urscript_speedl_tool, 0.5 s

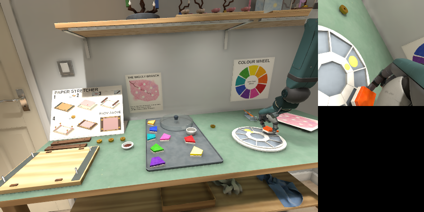R 522 356 646, 27 96 5, -18 0 98, 26, tips 15 18 124, 15 74 125, 6 44 66. Base. Camera 406, -2 31 95, 100 6 0

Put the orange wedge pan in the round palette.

speedl(in_tool([0.004, 0.001, 0.029, 0.00, 0.00, 0.00]), a=5)
rq_move(224)
set_thumb([0.000, 0.000, 0.000])
set_index([0.000, 0.000, 0.000])
set_middle([0.000, 0.000, 0.000])
set_base([0.000, 0.000, 0.000])
